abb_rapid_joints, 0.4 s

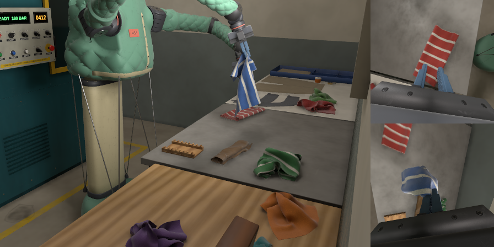R joints 120 26 -119 110 -90 55 150, 768 22 1176, 36 15 -92, 85 36 39, 3. L joints 68 79 -84 125 81 -52 -46, 631 357 975, 28 -38 -88, -96 -3 -29, 26. Torso joints 756. Base. Camera 1350 -1550 1393, -47 82 -32, 86 51 2
T_ROB_R: MoveAbsJ [120.3,26.2,-118.8,110.1,-89.6,55.2,150.1], vmax, fine, tool0;
T_ROB_R: g_MoveTo 2.9;
T_ROB_L: MoveAbsJ [68.3,78.9,-83.7,125.0,81.4,-52.0,-46.1], vmax, fine, tool0;
T_ROB_L: g_MoveTo 25.8;
Set_torso [756.3];
Set_base [0.0,0.0,0.0];

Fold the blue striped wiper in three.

T_ROB_R: MoveAbsJ [121.7,27.0,-116.9,110.4,-86.0,57.4,147.0], vmax, fine, tool0;
T_ROB_R: g_MoveTo 5.3;
T_ROB_L: MoveAbsJ [69.4,76.7,-79.7,120.6,101.2,-52.9,-50.1], vmax, fine, tool0;
Set_base [0.0,-0.1,0.0];
